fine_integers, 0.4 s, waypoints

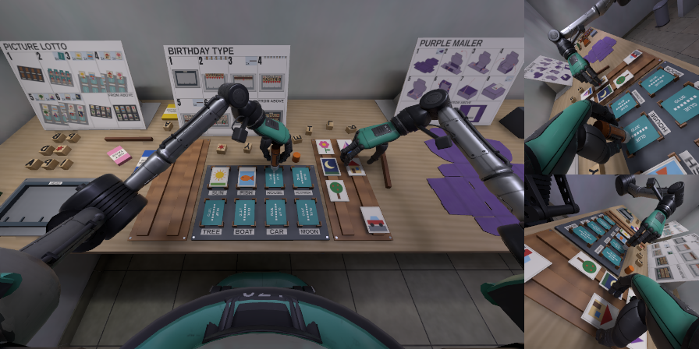R 491 -314 49, 0 1 -100, -1 100 1, 65, tips 15 6 124, 23 86 125, 6 87 125, -10 40 66, -21 39 60. L 479 -39 81, 0 0 -100, -1 100 0, 18, tips 15 -31 124, 24 -65 125, 6 -63 125, -10 -43 55, -22 -42 50. Base. Head 0 48. Camera 127 0 494, 57 0 -82, 0 -100 0
49149,-31432,4898,144,-31386,-199,6496,1529,642,12445,2337,8624,12542,628,8652,12542,-974,4045,6585,-2127,3863,5966,47898,-3865,8144,148,-31407,-51,1829,1506,-3052,12416,2414,-6482,12462,646,-6280,12522,-991,-4324,5547,-2178,-4202,5043,0,0,0,12,8456

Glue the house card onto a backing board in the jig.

49204,-31318,3152,6,-31384,-197,6465,1528,617,12447,2332,8621,12544,632,8636,12532,-977,4049,6567,-2103,3865,5967,47944,-3875,7113,146,-31408,-51,380,1787,-5653,11415,2074,-4985,11900,562,-5037,11939,-1030,-4281,5571,-2129,-4167,5100,-6,5,2,13,8445
